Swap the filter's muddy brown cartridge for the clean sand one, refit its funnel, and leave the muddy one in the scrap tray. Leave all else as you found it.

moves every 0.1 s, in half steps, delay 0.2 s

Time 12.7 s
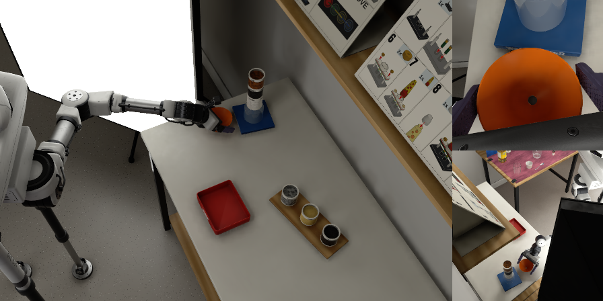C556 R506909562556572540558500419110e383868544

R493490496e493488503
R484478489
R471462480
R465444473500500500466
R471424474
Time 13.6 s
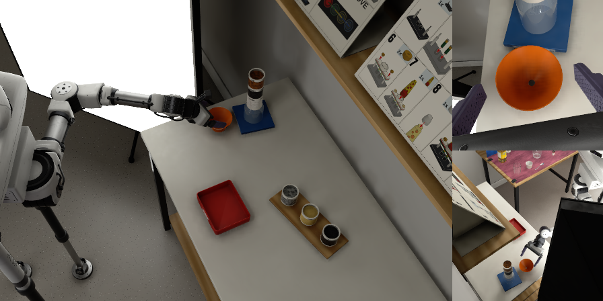C556 R498889555556572540558500419092e378856546

R536406503e544440493
R542408506500500502500
R545410511
R552418516500502500500
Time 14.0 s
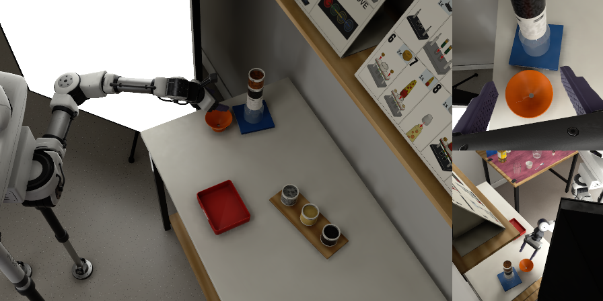C556 R505868555556573539557500418076e387844545

R559428522500502500500
R564448527
R563470531500500500500e562478474
R547494528
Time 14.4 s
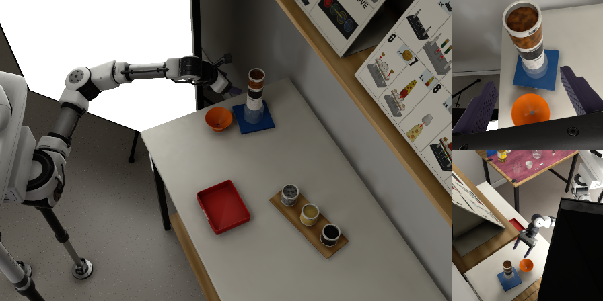C556 R517851559555574538556500417076e401836540

R529506518
R515508509
hold
hold
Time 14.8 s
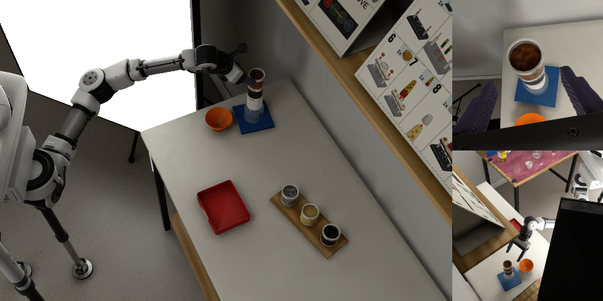C556 R526849564555574538556500417076e408835537

hold
R505510505
R516522511
R531540520
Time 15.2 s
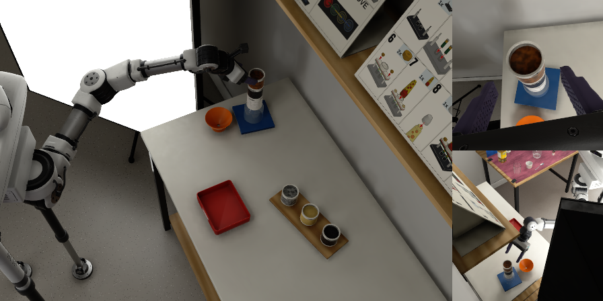C556 R526850564556574538556500417076e409835537

R539554528
R541558529
R538552526
R527538518
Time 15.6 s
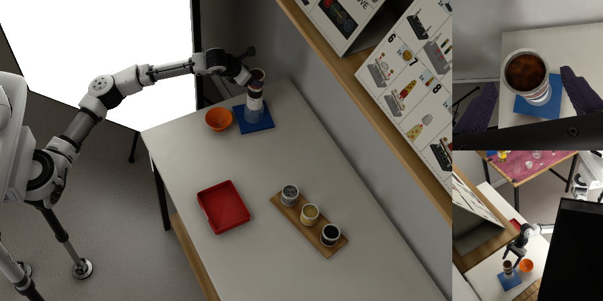C556 R534860570555574538556500417076e416841534

R516522511
R509510506
hold
hold
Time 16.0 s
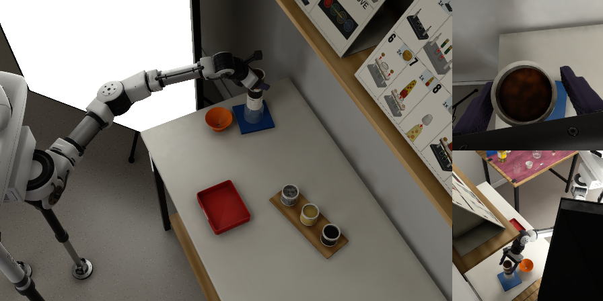C556 R538866572556574538556500417076e420844532

R498500500500500500474
hold
hold
hold
hold
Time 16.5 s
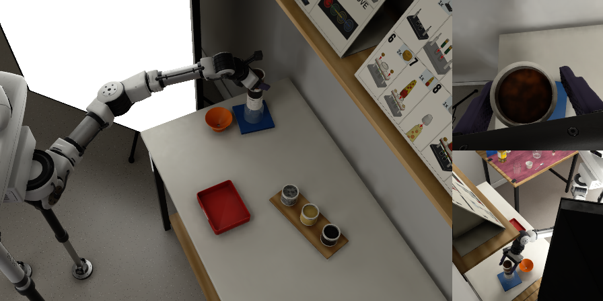C556 R538866572556574538556500417060e420844532

hold
R500500500500500500493
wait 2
R502486500500500500490
R500470500
R497450493e501468494
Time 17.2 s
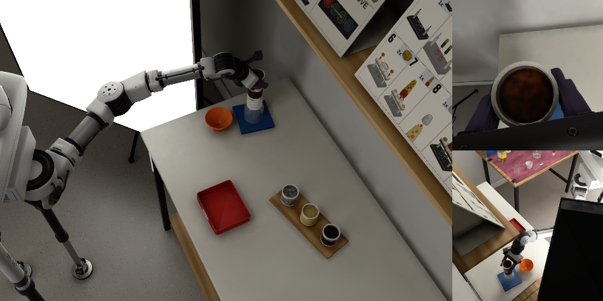C556 R539865573555574538556500417055e420844532

R494440478500502500500
R485448452500504500500
R476466426500504500500
R471488411500506500500
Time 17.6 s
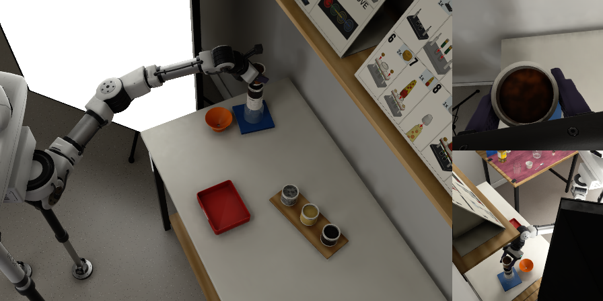C556 R537855567556574537555500417055e419838532

R471504402e462494519
R469518400498506502500
R469524400500508502500
R471530402500510500500
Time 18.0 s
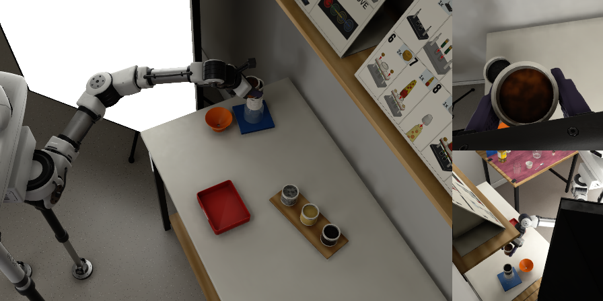C556 R531854547558574535552500415055e411837536

R470534404498508500500e484508509
R470538406498508502500
R470542406500508502500
R471546409500508500500
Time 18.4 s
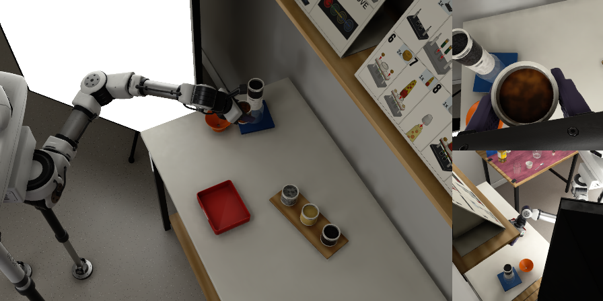C556 R524862526560574531546500411055e407839538

R473550409500508500500
R473552411498510502500e506516499
R473552411498510502500
R473554413500508500500
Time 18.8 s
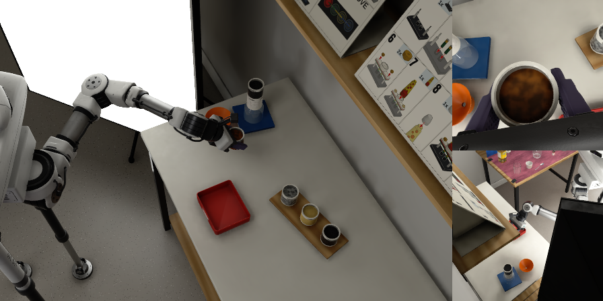C556 R518872507561574528541500409055e407843538

R474554413500506500500
R474556415500506500500
R473558419500506500500
R476556424500506500500
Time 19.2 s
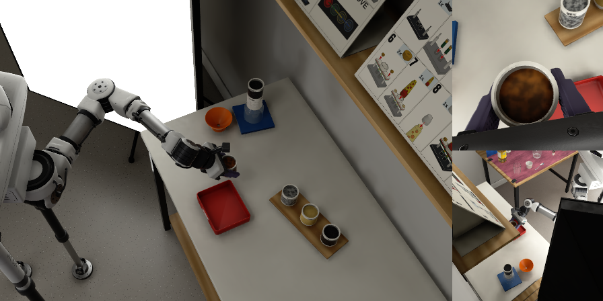C556 R513884488563574524536500407055e412848537

R478552435500506502500
R485542454
R493528476
R496514491e507500497
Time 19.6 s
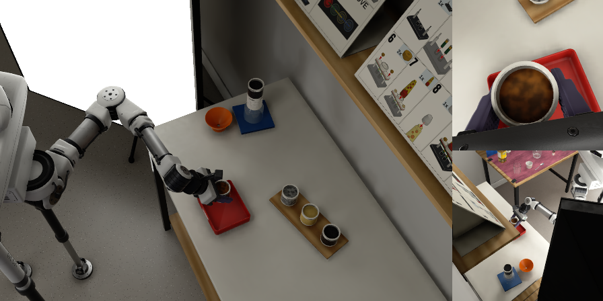C556 R508896474563574522533500405055e418853534

hold
hold
R500498500
R500500500
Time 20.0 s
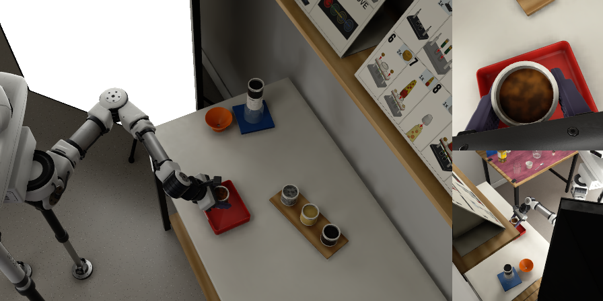C556 R508898473563574522533500405055e419854533

R502510500
R502522500
R502540500
R502552500
R500550500
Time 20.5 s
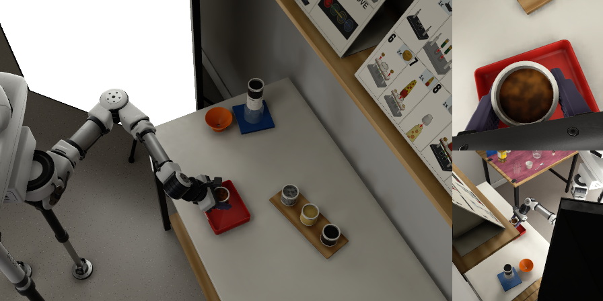C556 R508901473563574522533500405055e419856533

R498540500
R498526502
R500516500500500500521
R500508500
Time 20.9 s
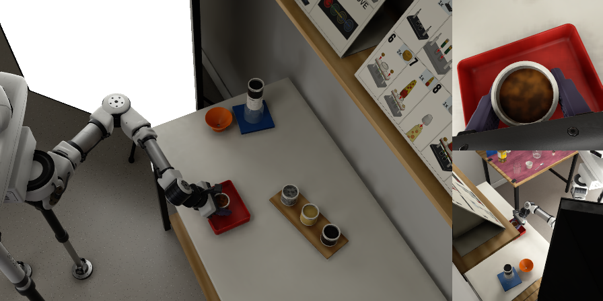C556 R508911473563574522533500405055e419861533

hold
hold
hold
hold
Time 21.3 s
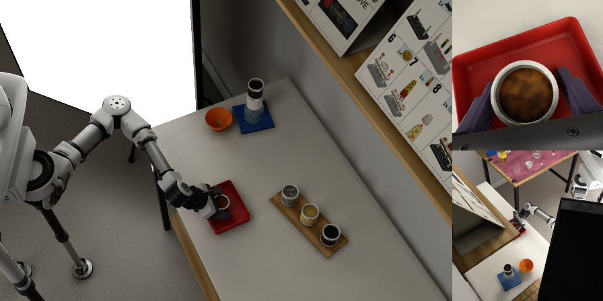C556 R508913473563574522533500405076e419862533

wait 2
R493490496
R481476494
R464454489
R453436482500498498500
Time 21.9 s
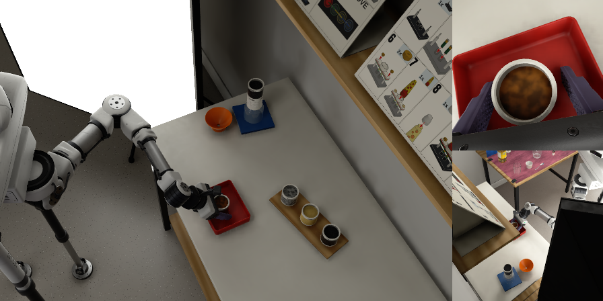C556 R507910473563574522533500405076e418861533

R466426477
R494426476500496500500
R537436479500492500500
R573448482500492498500
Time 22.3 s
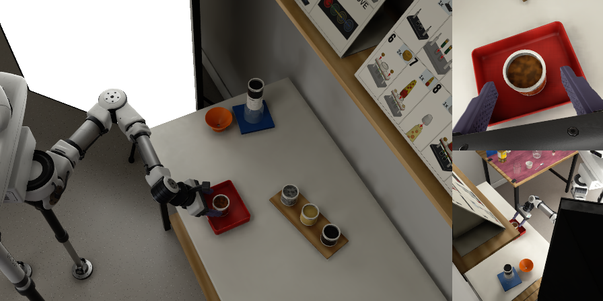C556 R500895468564574523534500406076e419853533

R595462484502492498500
R602474488502490498500
R607484487500490498500e565486440
R607490485501490496500e562486437
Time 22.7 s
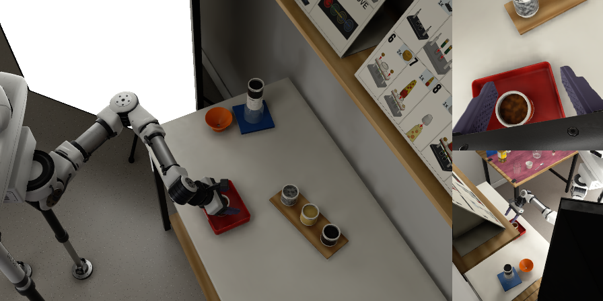C556 R519886465562573528541500409076e433849523

R607498483503490496500
R606508480503492496500
R604520478501492496500
R600528477501492496500
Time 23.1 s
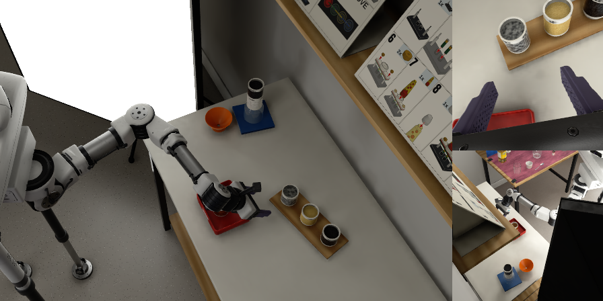C556 R542885461561572533547500412076e446848508

R594532478503494496500
R585534482503496496500
R561530492500498498500
R536522501500498498500
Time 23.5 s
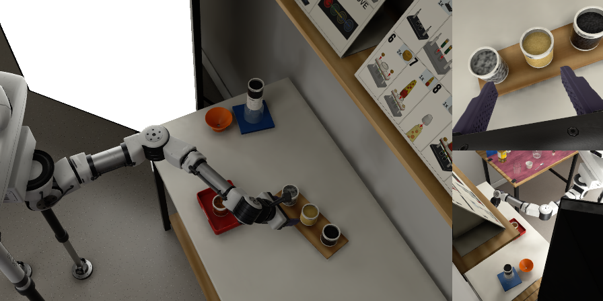C556 R562892456560571537552500414076e456852490

R518512504
hold
hold
hold
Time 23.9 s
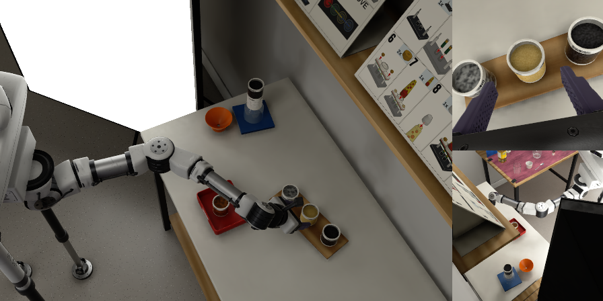C556 R567895456560571537553500415076e458854485

R507508505
R518520512
R535538521
R545550529
R547554530
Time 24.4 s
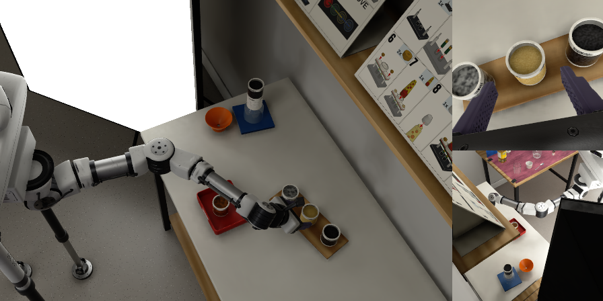C556 R570897458560571537553500415076e458856483

R542550527
R531538518
R520522512
R509510506
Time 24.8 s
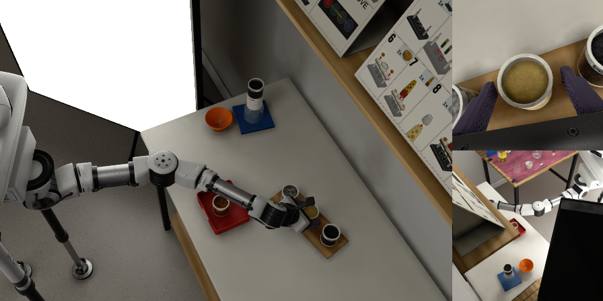C556 R580909464560571537553500415076e460862473

hold
hold
R500498500500500500474
hold
hold
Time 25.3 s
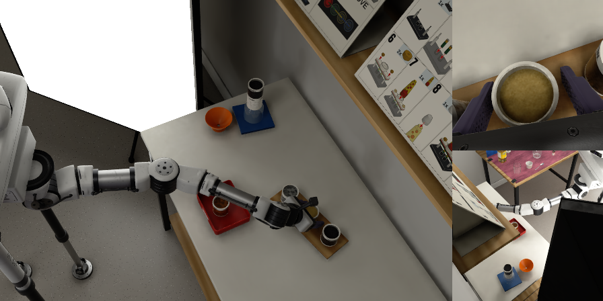C556 R581911465560571537553500415076e461863472

hold
hold
hold
hold
hold
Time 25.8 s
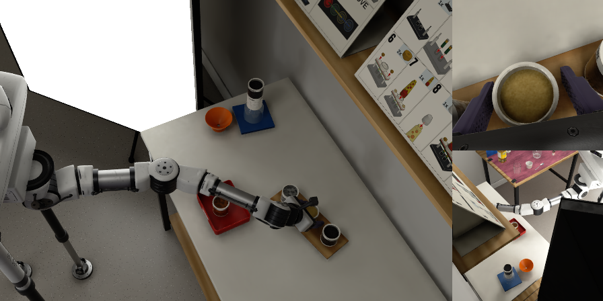C556 R581910465560571537553500415064e461862472

hold
hold
R500500500500500500493
R500500500500500500504
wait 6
R500488500500500500490
R500470500
R498440508e499466516
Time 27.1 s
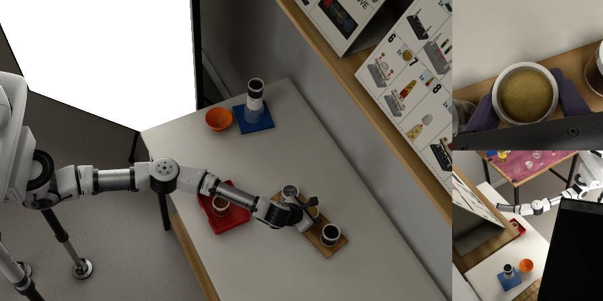C556 R581910465560571537553500415055e461862472

R494420519e494454531
R486412540
R478418557
R473424572
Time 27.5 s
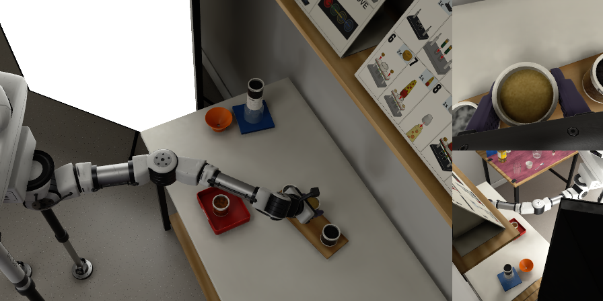C556 R580895469560571537553500415055e460854479

R470430580500498500500
R469438584
R469444586
R468448589500498500500e463472564
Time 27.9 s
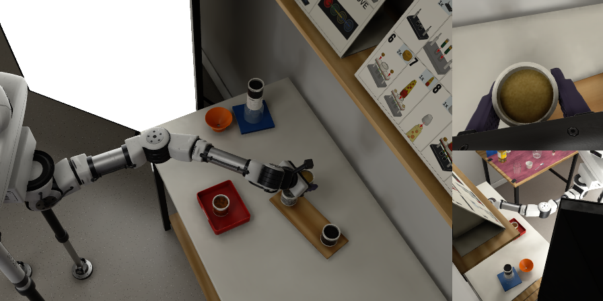C556 R573879486560571538553500415055e454847494

R467450591e459472561
R466452591e462478556
R466456591498498502500e462482549
R466456591e458478547
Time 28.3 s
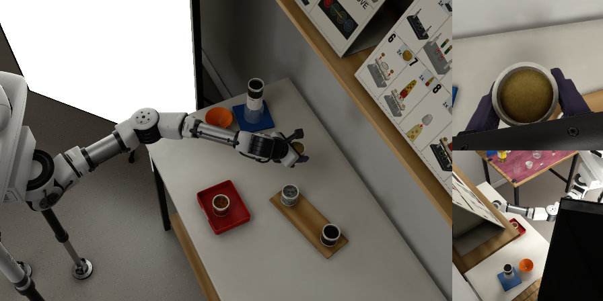C556 R566869506560570538554500416055e445842508

R463458593500498500500
R463462595
R463464595
R462468597500498500500
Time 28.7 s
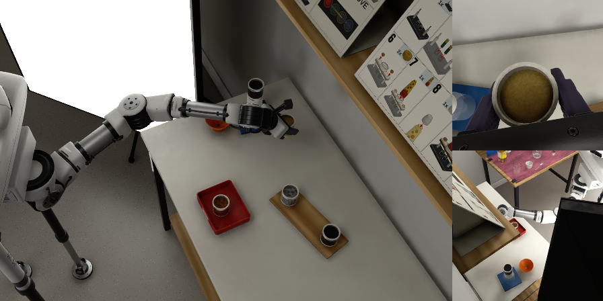C556 R558860526559571539555500416055e437838518

R462470597
R460476596
R458482598500498500500e462492529
R460488600e464494526
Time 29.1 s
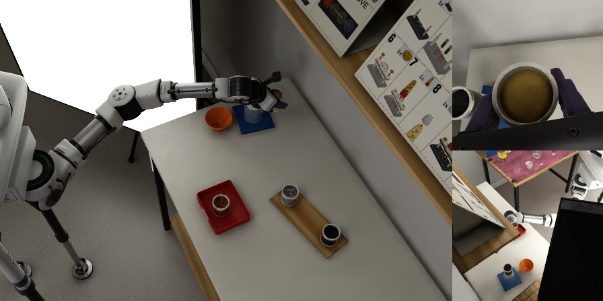C556 R550853547559571539555500417055e429838525

R460496596e467502524
R465516585
R470532569
R482536541
